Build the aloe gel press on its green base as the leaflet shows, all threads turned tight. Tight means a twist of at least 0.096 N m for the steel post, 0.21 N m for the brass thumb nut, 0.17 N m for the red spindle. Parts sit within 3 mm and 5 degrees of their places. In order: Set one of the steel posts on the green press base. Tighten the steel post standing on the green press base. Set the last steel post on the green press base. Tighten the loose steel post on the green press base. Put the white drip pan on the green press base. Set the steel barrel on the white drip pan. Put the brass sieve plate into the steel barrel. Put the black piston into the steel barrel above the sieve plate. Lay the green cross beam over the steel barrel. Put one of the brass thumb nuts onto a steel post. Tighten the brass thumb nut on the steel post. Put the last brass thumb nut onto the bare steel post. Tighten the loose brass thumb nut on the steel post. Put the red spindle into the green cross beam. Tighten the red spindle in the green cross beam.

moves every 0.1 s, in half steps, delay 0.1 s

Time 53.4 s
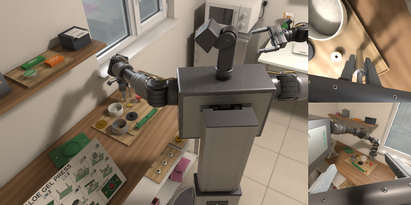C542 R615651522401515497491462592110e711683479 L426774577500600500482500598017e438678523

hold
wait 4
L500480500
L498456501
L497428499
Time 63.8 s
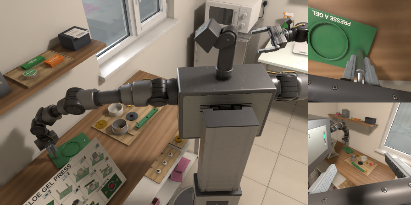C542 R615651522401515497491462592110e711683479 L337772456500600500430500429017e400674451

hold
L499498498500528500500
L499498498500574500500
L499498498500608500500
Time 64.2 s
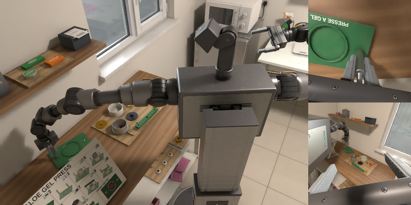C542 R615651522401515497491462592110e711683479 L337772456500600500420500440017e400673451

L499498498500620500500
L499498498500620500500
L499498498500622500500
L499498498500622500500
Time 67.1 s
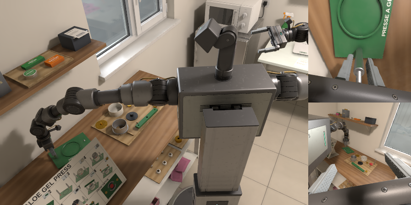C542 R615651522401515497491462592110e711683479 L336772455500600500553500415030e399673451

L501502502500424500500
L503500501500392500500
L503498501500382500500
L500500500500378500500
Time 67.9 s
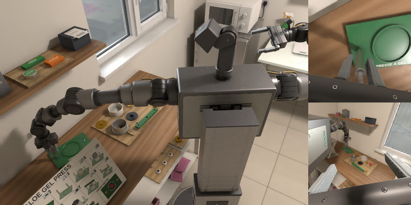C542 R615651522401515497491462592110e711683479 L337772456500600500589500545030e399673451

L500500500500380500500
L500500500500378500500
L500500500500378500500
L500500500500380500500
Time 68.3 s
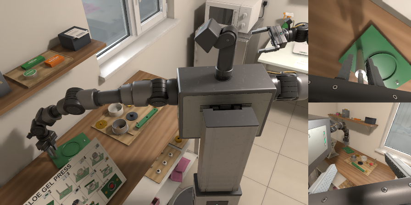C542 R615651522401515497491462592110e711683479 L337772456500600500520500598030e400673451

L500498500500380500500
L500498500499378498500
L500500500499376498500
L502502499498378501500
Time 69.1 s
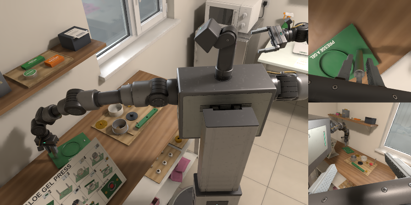C542 R615651522401515497491462592110e711683479 L337772456500600500400500498030e400675451

L500498500500378500500
L501500497500406500470
L500500500500454500500
hold
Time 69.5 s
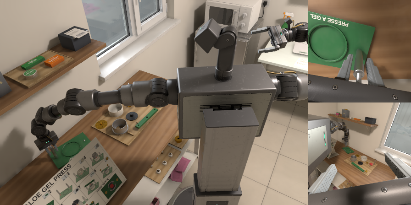C542 R615651522401515497491462592110e711683479 L337772456500600500428500430030e400675451

hold
hold
hold
L499500498500528500500
L499500498500574500500
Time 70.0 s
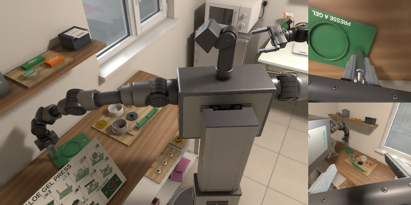C542 R615651522401515497491462592110e711683479 L337772456500600500428500430017e400675451

L499500498500610500500
L499500498500622500500
L499500498500622500500
L499500498500622500500
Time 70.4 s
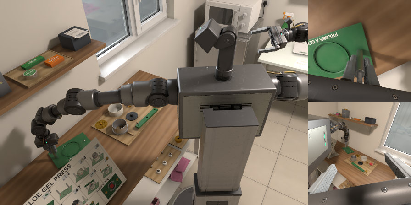C542 R615651522401515497491462592110e711683479 L337772456500600500400500502017e400674451

L499500498500620500500
L499500498500622500500
L499500498500620500500
L499500498500620500500
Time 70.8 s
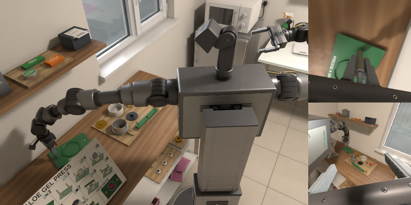C542 R615651522401515497491462592110e711683479 L337772456500600500431500572017e400674451

L499500498500622500500
L501500497500620500500
L501500497500620500500
L501500497499622498500
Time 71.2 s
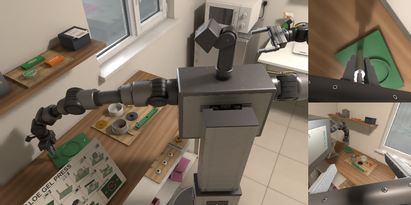C542 R615651522401515497491462592110e711683479 L337772456500600500524500597017e400673451

L501500497499622498500
L501500497500622500500
L501500497499620498500
L501500497499620498500
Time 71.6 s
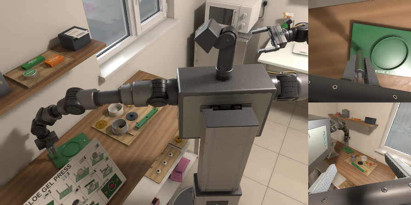C542 R615651522401515497491462592110e711683479 L337772456500600500586500551017e399673451

L501500496500620500500
L501500496500622500500
L499500496499620498500
L499500498500620500500
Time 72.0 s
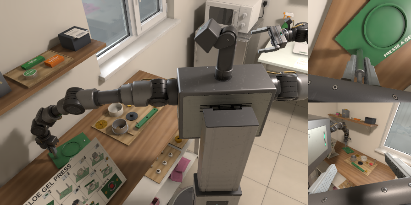C542 R615651522401515497491462592110e711683479 L337772456500600500594500465017e399673451

L499500498500596500500
L499500498500548500500
hold
hold
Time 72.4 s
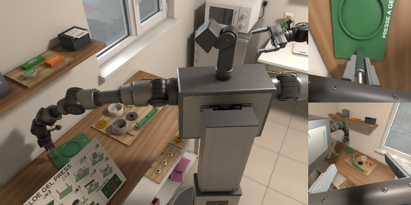C542 R615651522401515497491462592110e711683479 L337772456500600500553500415017e400673451

L499500498500500500513
hold
hold
L500500500500498500500
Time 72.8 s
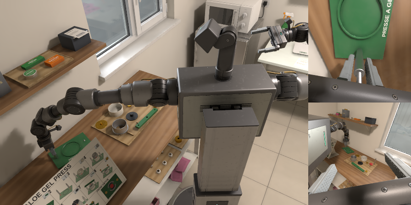C542 R615651522401515497491462592110e711683479 L337772456500600500552500415030e400673451

L500500500500490500500
L501500502500450500500
L500500500500406500500
L500500500500384500500
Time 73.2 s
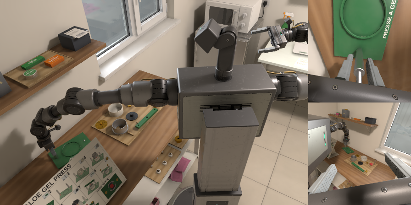C542 R615651522401515497491462592110e711683479 L337772456500600500565500424030e400673451

L502500499500378500500
L502500499500378500500
L500498500500378500500
L500498500500378500500
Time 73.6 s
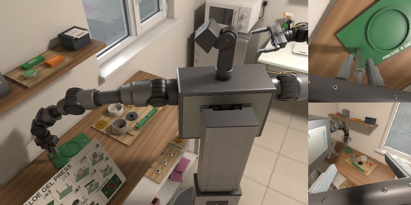C542 R615651522401515497491462592110e711683479 L337772456500600500600500501030e400673451

L500500500500378500500
L500500500500378500500
L500500500500378500500
L500500500500378500500
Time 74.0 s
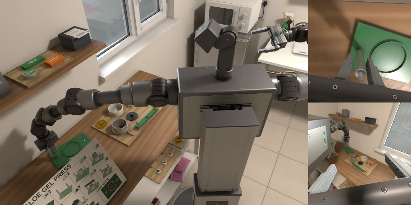C542 R615651522401515497491462592110e711683479 L337772456500600500561500579030e400674451

L500500500500380500500
L500500500500380500500
L500500500500378500500
L500500500500378500500
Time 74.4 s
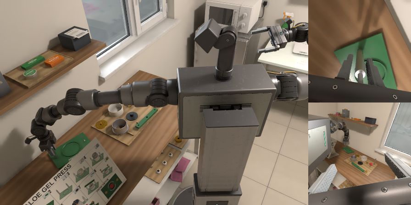C542 R615651522401515497491462592110e711683479 L337772456500600500477500597030e400674451

L500500500499378498500
L500500500499378498500
L501500502500380500500e504526511
L502500499498380501500
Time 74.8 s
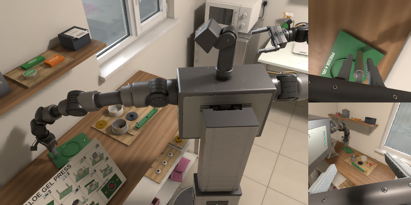C542 R615651522401515497491462592110e711683479 L336772456500600500409500541030e400679452

L501500497498378501500
L502498499500378500500
L502500499500388500470e509530520
L500500500500430500500
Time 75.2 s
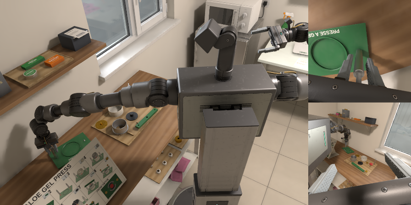C542 R615651522401515497491462592110e711683479 L337772456500600500411500454030e401684455

L500500500499474498500
hold
hold
hold
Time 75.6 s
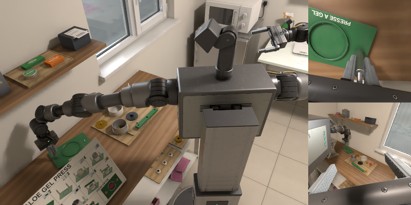C542 R615651522401515497491462592110e711683479 L337772456500600500430500429017e402686457

L499500498500510500500
L499500498500550500500
L499500498500596500500e494480487
L499500498500618500500
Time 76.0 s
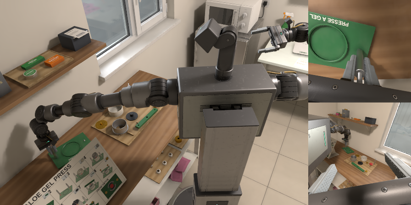C542 R615651522401515497491462592110e711683479 L337772456500600500415500448017e402684456

L499500498500622500500
L499500498500622500500e494468481
L499500498500622500500
L499500498500624500500
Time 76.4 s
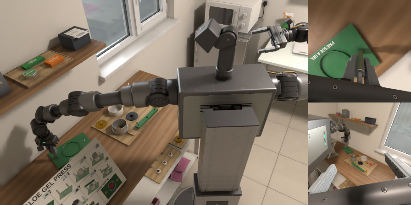C542 R615651522401515497491462592110e711684479 L337772456500600500406500534017e400677452

L499500498500622500500
L499500498500624500500
L499500498499624498500
L499500498499622498500
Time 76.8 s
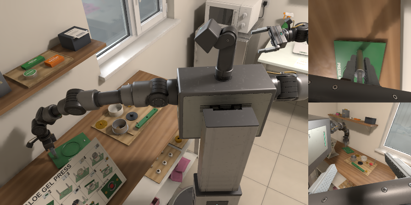C542 R615651522401515497491462592110e711684479 L337772456500600500469500595017e400675451

L499500498500622500500
L499500496499622498500
L499500496499622498500
L499500498500622500500
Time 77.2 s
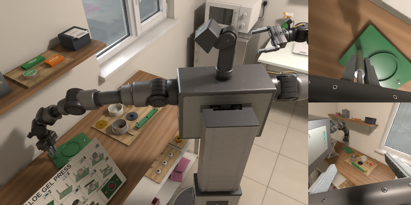C542 R615651522401515497491462592110e711684479 L337773456500600500544500590017e400674451

L499500498500624500500
L499500498500622500500
L499500498500622500500
L499500498500620500500
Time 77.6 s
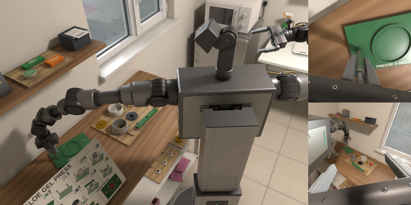C542 R615651522401515497491462592110e711684479 L337773456500600500598500520017e400674451

L499500498500622500500
L499500498500622500500
L499500498500614500500
L499500498500572500500
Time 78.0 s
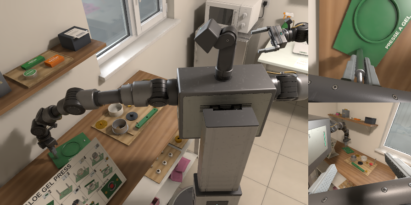C542 R615651522401515497491462592110e711684479 L337773456500600500570500428017e400674451

hold
L499500498500504500500
hold
L499500498500500500513
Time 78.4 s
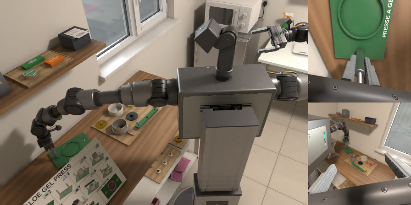C542 R615651522401515497491462592110e711684479 L337773456500600500553500415017e400674451

hold
hold
hold
L503500501500490500500
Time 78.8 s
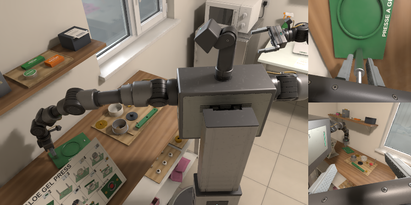C542 R615651522401515497491462592110e711684480 L336773456500600500552500415030e400674451

L503500501500450500500
L500498500500408500500
L499498498500386500500
L500500500500382500500
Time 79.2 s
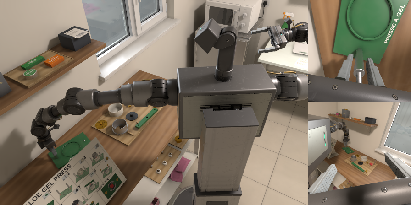C542 R615651522401515497491462592110e711684479 L337773456500600500578500438030e400674451

L500500500500382500500
L500500500500382500500
L500500500500382500500
L500500500500382500500
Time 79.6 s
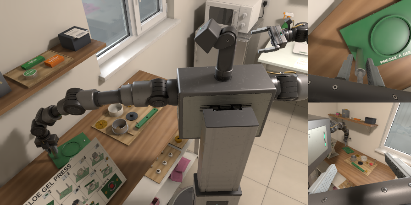C542 R615651522401515497491462592110e711684479 L337773456500600500598500520030e400674451

L500500500500382500500
L500500500500382500500
L500500500500380500500
L500500500500382500500e500500500
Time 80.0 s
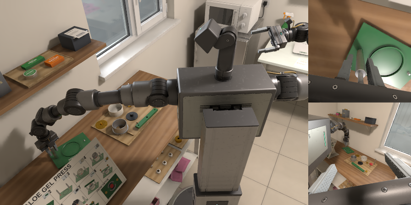C542 R615651522401515497491462592110e711684479 L337773456500600500547500588030e400675451

L500500500500380500500
L500498500500382500500
L500500500500382500500
L500500500500382500500e503512501
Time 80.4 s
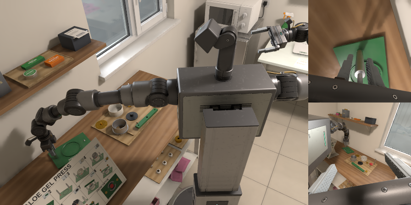C542 R615651522401515497491462592110e711683479 L337773456500600500463500593030e400675451

L502500499499382498500
L502500499499382498500
L501500502500384500500
L500500500498382501500
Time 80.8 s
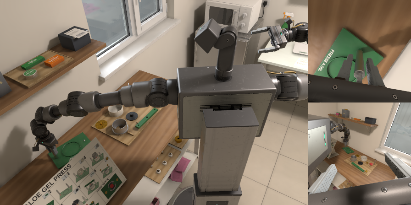C542 R615651522401515497491462592110e711683479 L337773456500600500402500520030e401682454

L502500499497382499500
L502500499500382500500
L502500499500382500500
L500500500500384500500
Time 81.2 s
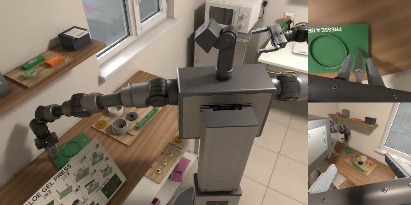C542 R615651522401515497491462592110e711683479 L337773456500600500422500437030e402687457

L500500500500384500500
L499500498500390500470e501502502
L500500500500430500500
L500498500500472500500
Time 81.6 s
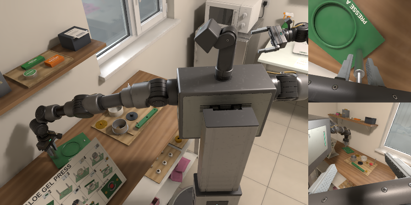C542 R615651522401515497491462592110e711683479 L337773456500600500484500401030e403689458

hold
hold
hold
L499498498500510500500
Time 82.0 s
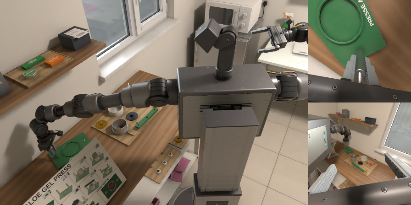C542 R615651522401515497491462592110e711683479 L337773456500600500497500400017e403688458

L499498498500550500500
L499500498500596500500
L499500498500618500500
L499500498500622500500
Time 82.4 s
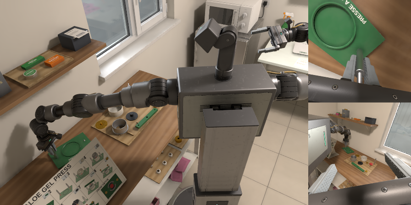C542 R615651522401515497491462592110e711683479 L337773456500600500462500408017e402686457

L499500498500622500500e492472482
L499500498500622500500
L499500498500624500500
L499500498500620500500
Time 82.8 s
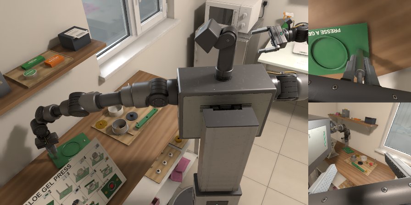C542 R615651522401515497491462592110e711684479 L337773456500600500404500473017e401680453

L499500498500622500500
L499500498500624500500
L499500498500622500500
L499500498500622500500
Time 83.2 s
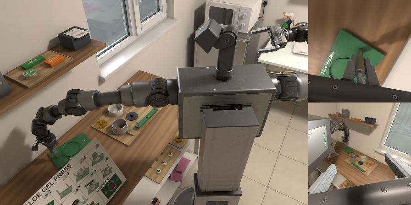C542 R615651522401515497491462592110e711684479 L337773456500600500425500567017e400675451

L499500498500622500500
L499500498500620500500
L499500498500620500500
L499500498500624500500
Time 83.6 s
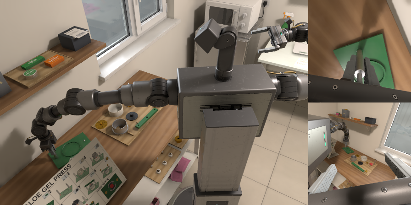C542 R615651522401515497491462592110e711684479 L337773456500600500494500600017e400674451

L499500498500622500500
L499500498500612500500
L499500498500570500500
L499500498499526498500
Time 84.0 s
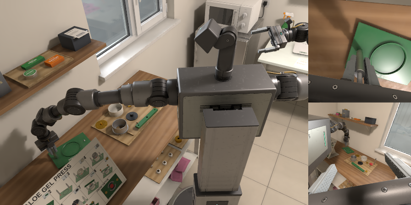C542 R615651522401515497491462592110e711684479 L337773456500600500578500563017e400674451

hold
hold
L499500498500528500500
L499500498500558500500
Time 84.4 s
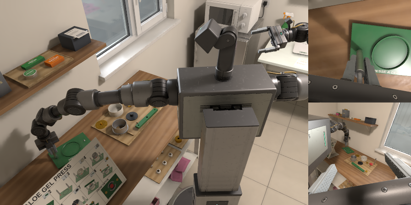C542 R615651522401515497491462592110e711684479 L337773456500600500581500558017e400675451

L499500498500572500500
L499498498500574500500
L499498498500574500500
L499498498500574500500
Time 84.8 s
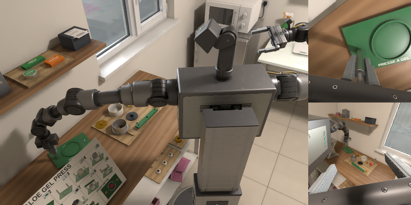C542 R615651522401515497491462592110e711684479 L337773456500600500599500515017e400674451

L499498498500574500500
L500500500500576500500
L500500500500576500500
L500500500500570500500
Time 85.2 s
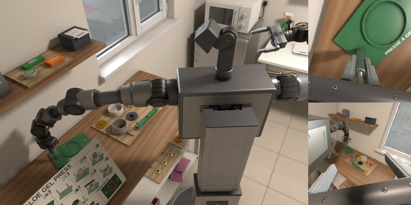C542 R615651522401515497491462592110e711684479 L337773456500600500592500462018e400674451

L503500501500544500500
hold
hold
hold
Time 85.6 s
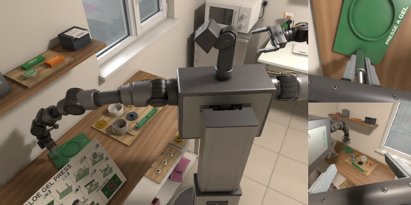C542 R615651522401515497491462592110e711684479 L336773456500600500575500434017e400674451

L502500499500502500528
hold
hold
L500498500
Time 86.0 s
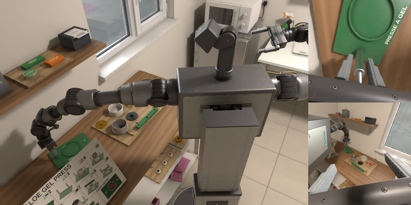C542 R615651522401515497491462592110e711684479 L337773456500600500574500433045e400674451

hold
hold
L500490500500492500500
L500470500500482500500
L501444502500466500500
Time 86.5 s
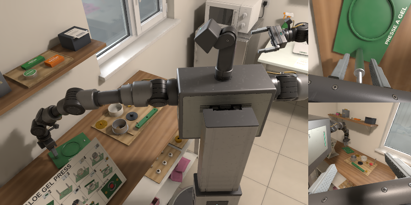C542 R615651522401515497491462592110e711684479 L336771456500600500577500436045e399672451

L504422507502450499500
L512420521507440502500
L520436542512438504500
L533466565517444507500
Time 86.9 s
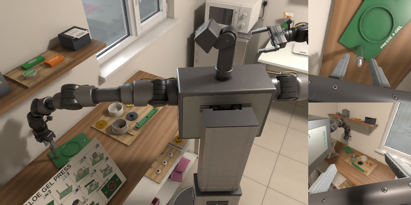C542 R615651522401515497491462592110e711684479 L338756459498600503595503469045e399659444

L540498588525452511500
L545522601529458511500
L550532610533462510500e505512458
L551534612535464509497
